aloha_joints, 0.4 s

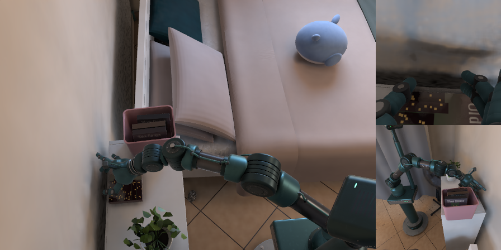R joints -66 48 58 -20 25 76, 290 855 67, 1 77 -64, 99 6 9, 68, tips 0 -44 144, 35 95 136, 12 42 147, -12 43 147, -35 103 129. Camera -222 589 1241, 53 -4 -85, -9 -100 0
[-1.148, 0.842, 1.006, -0.345, 0.436, 1.335, 0.54, 0.000, -0.044, 0.144, 0.035, 0.095, 0.136, 0.012, 0.042, 0.147, -0.012, 0.043, 0.147, -0.035, 0.103, 0.129]

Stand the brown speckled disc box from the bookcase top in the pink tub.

[-1.158, 0.857, 1.088, -0.301, 0.310, 1.301, 0.55, 0.000, -0.045, 0.144, 0.035, 0.100, 0.131, 0.012, 0.043, 0.147, -0.012, 0.043, 0.147, -0.035, 0.102, 0.129]
